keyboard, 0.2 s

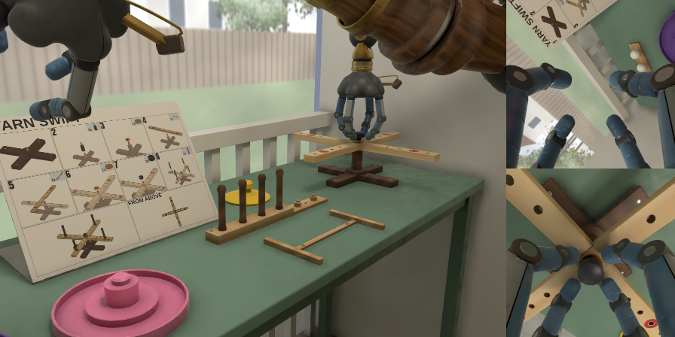R 313 240 1334, 0 100 0, -64 0 -77, 45, tips 0 -32 179, 32 -1 179, 1 32 179, -32 0 178. L -260 25 517, -64 58 50, 54 81 -24, 70, tips 0 45 179, 45 0 179, 0 -45 179, -45 0 179. Base. Camera 382, 0 25 97, 100 0 0

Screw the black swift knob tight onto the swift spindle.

R> s1 q14
